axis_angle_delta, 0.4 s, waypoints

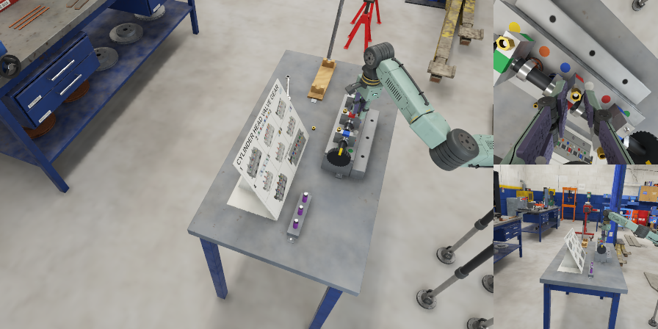R 744 132 180, 0 0 -100, -80 59 0, 21. Base. Camera 499 1117 1107, 38 -47 -80, -80 -60 -3

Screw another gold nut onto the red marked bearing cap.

position: -0.2 0.0 0.0; rotation: 0.00 0.00 1.00 51.2
base: 0.0 0.0 0.0
